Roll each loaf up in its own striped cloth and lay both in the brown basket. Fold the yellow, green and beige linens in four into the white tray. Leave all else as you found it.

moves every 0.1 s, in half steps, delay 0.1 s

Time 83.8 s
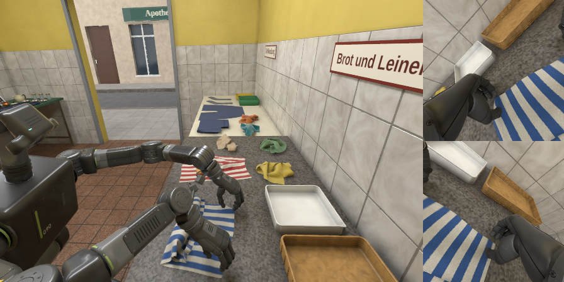C524 R500640353500600500597500478028t515526624i521568626m504569625r488569621l472571609e429589293 L514641406499600501403499522028t515475624i521432625m504431625r487431622l473429609e429607460

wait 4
R498498502 L498498502
hold
L498498502
hold
hold
R496510502 L496510500
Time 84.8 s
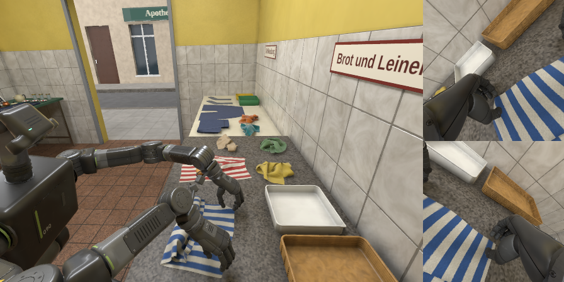C524 R500640353500600500597500478028t515526624i521568626m504569625r488569621l472571609e429589294 L514641407499600501403499522028t515475624i521432625m504431625r487431622l473429609e429607460

R494522501 L496520500
R494530501 L496526502498500500500
R494526501 L496524502
R496516502 L496516502
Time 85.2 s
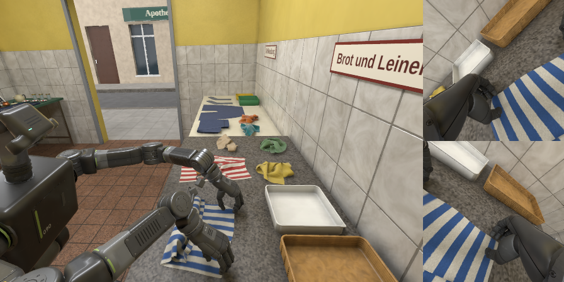C524 R500645353500600500597500478028t515526624i521568626m504569625r488569621l472571609e430592293 L513645407499600500402499522028t515475624i521432625m504431625r487431622l473429609e429610461

L496502500500500498500
hold
hold
hold
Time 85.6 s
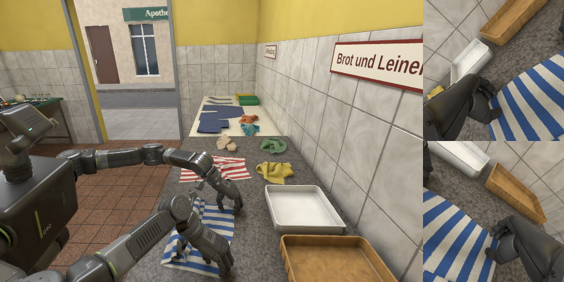C524 R499647353500600500597500478028t515526624i521568626m504569625r488569621l472571609e430592293 L513646407500600500402500522028t515475624i521432625m504431625r487431622l473429609e428610462

R498500500 L498502500
R498502500 L498504500
R498504500 L498504500
R498504500 L498504500
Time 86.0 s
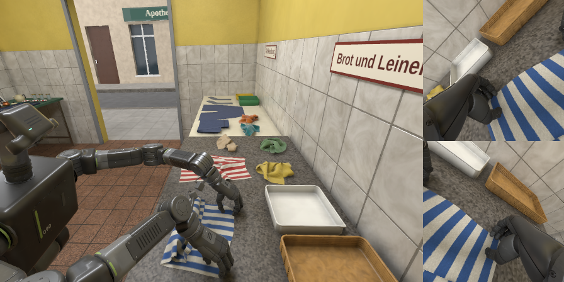C524 R500647353500600500597500478028t515526624i521568625m504569625r488569621l472571609e430592293 L513647407500600500402500522028t515475624i521432625m504431625r487431622l473429609e428611462

R498506500 L498506500i500499500
Ri501500500
R498508500t500499500
L498506500m500500501
Lt500497500i500501500r500505500l500505500
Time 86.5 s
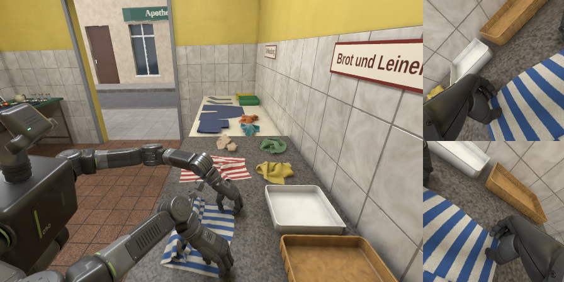C524 R500647353501600500597499478028t515525624i521568625m504569625r488569621l472571609e430593293 L513647407501600500402501522028t515475624i521432625m504432625r487431622l473429609e428611461

Rt499500500 Lt501493499i500503500m500501500
Lt501489498i500505499m500502499r500505499l500505500
Rm500500501 Lt500493498r500503499l500503500
Lt500498500i500502500m500501500r500503500
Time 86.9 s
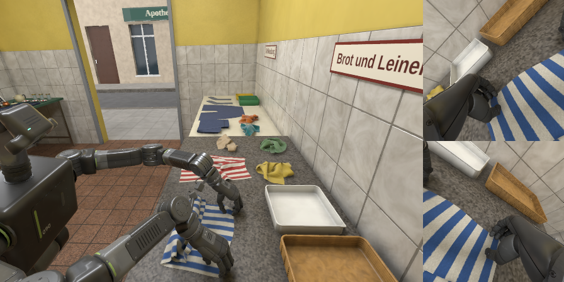C524 R500647353501600500597500478028t515525624i521568625m504568625r488569621l472571609e430593293 L513647406501600500403501522016t516466622i521437624m504434624r487437621l473435609e429611461

R496506500t500503500i500497500m500497500r500497500l500496500 Lt500498500i500502500m500502501l500502500
Rt500505500i500496500m500495500r500495500l500495500 L496506502t501487496i500507498m500504499
Ri500495500m500495500l500495500 Lt503475490i499514496m500508498r500502500l500502500
R498504500t500505500i500495500m500495500r500495500l500494500 Lt503475488i499514495m500508497r500502500l500502500
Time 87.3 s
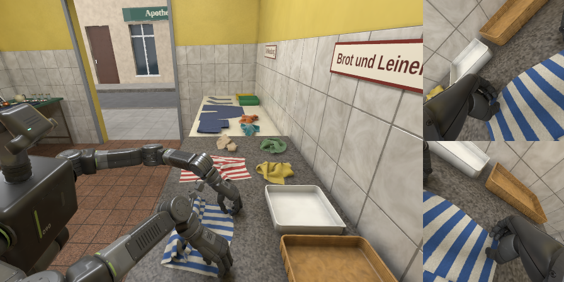C524 R499647353501600500597500478020t515528624i521564625m504564625r488565622l472566609e430593293 L513648406501600500403501522000t516456620i521443623m504439623r487439622l472437609e428611461

Rt500504500i500496500m500495500r500495500l500494500 Lt502482491i500512496m500506499r500503500l500503500
Rt500504500i500495500m500495500r500495500l500494500 Lt503482491i500513495m501504499r500503500l500503500
Rt500505500i500495500m500495500r500495500l501494500 Lt503482491i500514495m501503500r500503500l500503500
Rt500505500i500495500m500495500r500495500l501494500 L498506502i499514495m500504500r500503500l500503500
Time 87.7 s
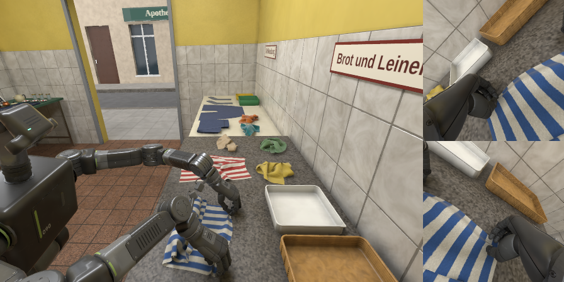C524 R500647354500600500597500478010t515532625i521558625m504558625r488559622l472559610e430593293 L513648407500600500403500522000t516450617i521443623m505444622r487442622l472440609e428611462

Rt500505500i500495500m500495500r500495500l500494500 Lt503486493i499515495
R498506500t500505500i500495500m500495500r500495500l500494500 Lm500505499r500502500l500502500
Rt500506500i500495500m500495500r500495500l500494500 Lt503485493i498515494m500505498r500502500l500502500
Rt500506500i500495500m500495500r500495500 Li498515494m501506498r500503500l500503500
